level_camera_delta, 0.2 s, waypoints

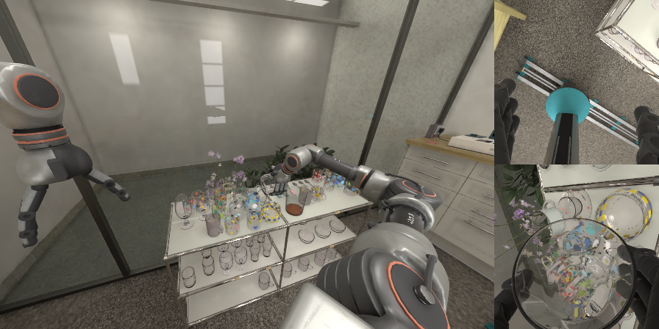R 126 434 714, -31 79 52, 25 60 -76, 95, tips 0 -58 145, 23 53 146, 0 54 146, -23 53 147. L -351 238 277, 0 100 0, 66 0 75, 126, tips 0 76 145, 23 -74 147, 0 -74 147, -23 -74 147. Base. Camera 1356, 0 42 91, 100 0 0

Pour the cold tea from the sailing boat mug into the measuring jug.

R456499480503498484486t500537497i500479499m500478499r500479499 L500500500500500500500 B500500500
